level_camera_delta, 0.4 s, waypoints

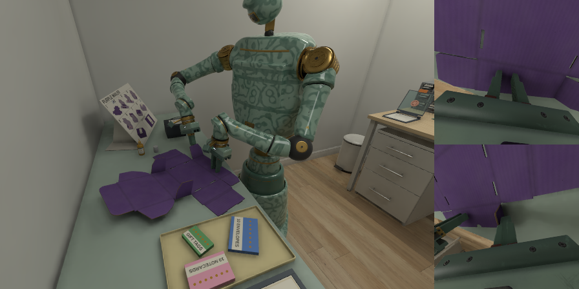R -117 470 868, 19 92 -33, -60 38 71, 0. L -13 497 734, -14 99 4, -65 -12 75, 20. Base. Camera 1314, 0 46 89, 100 1 0

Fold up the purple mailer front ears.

R528514467502500502501 L500504501501500501499 B500500500
